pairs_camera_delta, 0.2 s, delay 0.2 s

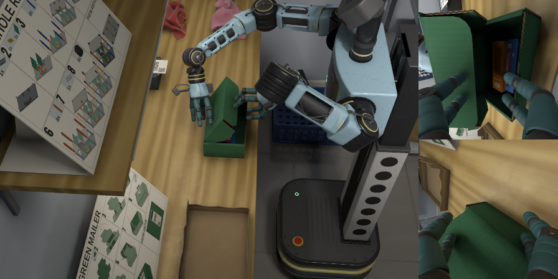R -26 -70 1764, 12 97 22, -22 -19 96, 104, tips 19 -60 131, 19 60 131, -19 60 131, -19 -61 131. L 123 -107 1735, -73 35 59, 67 52 53, 54, tips 19 30 131, 19 -40 130, -19 -42 130, -19 30 131. Base. Camera 2235, -3 -62 -78

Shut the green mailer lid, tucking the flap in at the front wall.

R: position x=+17 y=-1 z=+0 rotation rx=-1.6 ry=-13.7 rz=-3.4 grip=+1 thumb thumb_x=+0 thumb_y=+1 thumb_z=+0 index index_x=+0 index_y=+0 index_z=+0 middle middle_x=+0 middle_y=+0 middle_z=+0 ring ring_x=+0 ring_y=+1 ring_z=+0 | L: position x=+20 y=+26 z=+29 rotation rx=-0.7 ry=+2.3 rz=-1.8 grip=-9 thumb thumb_x=+0 thumb_y=+0 thumb_z=-1 index index_x=+0 index_y=+10 index_z=+1 middle middle_x=+0 middle_y=+13 middle_z=+2 ring ring_x=+0 ring_y=+0 ring_z=+0 | base forward=+0 left=+0 turn_left=+0.0
